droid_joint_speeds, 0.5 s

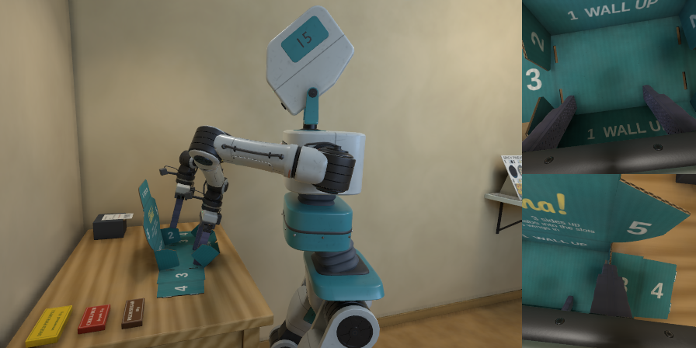R joints 87 41 -92 96 -102 76 -137, 543 -180 86, 24 5 -97, 24 -97 0, 0. L joints 100 -10 -120 87 86 -64 113, 432 -73 17, 27 7 -96, 24 -97 0, 110. Torso joints 346. Base. Camera 211 947 468, 0 -99 -16, -100 -1 2

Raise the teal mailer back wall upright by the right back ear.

[-0.04, 0.10, -0.03, 0.16, -0.08, -0.05, 0.09, 1.00, 0.00, 0.00, 0.00, 0.00, 0.00, 0.00, 0.00, 0.14, 0.000, 0.000, 0.000, 0.000]
